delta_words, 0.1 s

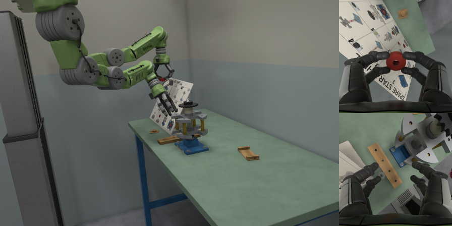R -21 333 1330, 44 84 -32, -20 -26 -94, 72, tips 18 -44 146, 18 44 146, -18 44 146, -18 -44 146. L -53 206 1600, 0 100 0, -96 0 27, 24, tips 19 21 130, 18 -19 130, -18 -18 130, -18 21 131. Base. Camera 485, -2 25 97, 100 8 0

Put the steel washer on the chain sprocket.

R left 2 down 51 near 2 ccw 7 tipright 1 close 1t500500500i500500500r500500500 L near 1 tipaway 0 close 15t500496498i500509496m500508496r500489495 B500500500
